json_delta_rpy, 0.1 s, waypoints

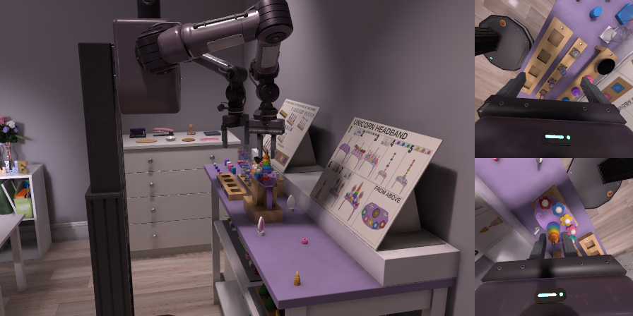R 415 -54 212, -1 0 -100, -87 49 1, 30. L 383 305 183, 0 0 -100, 87 50 0, 110. Base. Camera 57 -1337 514, 19 95 -23, 98 -20 -1

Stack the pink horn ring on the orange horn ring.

{"right": {"position": {"x": 0.1, "y": 0.2, "z": 5.8}, "rotation": {"roll": 0.0, "pitch": -0.1, "yaw": -0.3}}, "left": {"position": {"x": -0.2, "y": 0.2, "z": 0.0}, "rotation": {"roll": 0.3, "pitch": 0.4, "yaw": 0.5}}, "base": {"forward": -0.1, "left": 0.3, "turn_left": 0.0}}
